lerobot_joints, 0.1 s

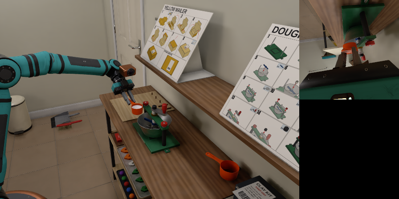R joints -30 15 94 -52 87 111, 756 200 151, 26 -76 -59, 94 33 -1, 19. Base. Camera 557 -900 722, 23 86 -45, 96 -27 -2
{"j1.pos": -30.2, "j2.pos": 15.2, "j3.pos": 93.7, "j4.pos": -52.4, "j5.pos": 87.3, "j6.pos": 111.5, "grip.pos": 17, "forward.pos": 0.0, "left.pos": 0.0, "turn_left.pos": 0.0}

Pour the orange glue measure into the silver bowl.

{"j1.pos": -28.2, "j2.pos": 14.7, "j3.pos": 94.4, "j4.pos": -53.1, "j5.pos": 86.4, "j6.pos": 111.3, "grip.pos": 0, "forward.pos": 0.0, "left.pos": 0.0, "turn_left.pos": 0.0}
